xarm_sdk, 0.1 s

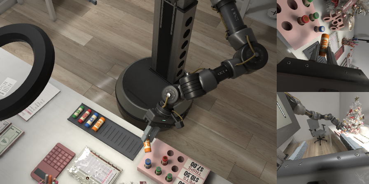R 315 -61 367, -3 99 -10, 100 4 5, 110. L 587 463 131, 66 2 -75, 70 -38 61, 24. Camera 993 811 1209, -41 -40 -82, -70 71 0
right.set_servo_cartesian([315.1, -61.2, 366.8, 155.4, -83.4, 116.7])
right.set_gripper_position(850)
left.set_servo_cartesian([587.1, 462.7, 131.1, 140.9, -15.4, 73.7])
left.set_gripper_position(185)

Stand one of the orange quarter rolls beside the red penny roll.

right.set_servo_cartesian([314.9, -61.5, 366.8, 155.2, -83.4, 116.8])
left.set_servo_cartesian([581.1, 500.4, 146.0, 134.9, 3.4, 91.3])
left.set_gripper_position(0)
